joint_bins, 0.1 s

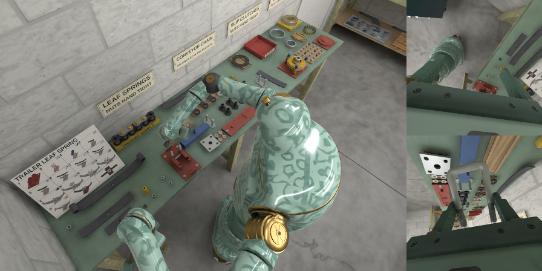R joints 91 21 -113 84 128 -134 33, 464 -241 218, -10 -65 -75, 99 -15 0, 70. L joints 122 69 -101 115 -117 125 -102, 381 336 428, 0 0 -100, 97 -26 0, 110. Torso joints 433. Base. Camera 189 413 1268, 13 -51 -85, -97 -26 0

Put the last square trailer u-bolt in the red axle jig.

129 117 121 136 124 123 131 139 128 128 128 128 128 128 128 255 128 128 128 128
